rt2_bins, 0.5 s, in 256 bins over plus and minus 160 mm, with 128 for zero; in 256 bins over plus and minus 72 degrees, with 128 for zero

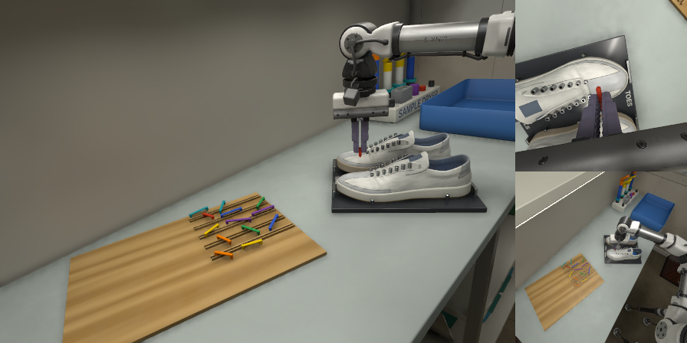R 637 -318 933, 1 1 -100, 83 55 1, 5. Base. Camera 261 297 1212, 71 -58 -40, -67 -72 -14

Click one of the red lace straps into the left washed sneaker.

0 117 117 103 128 128 129 255 128 128 128
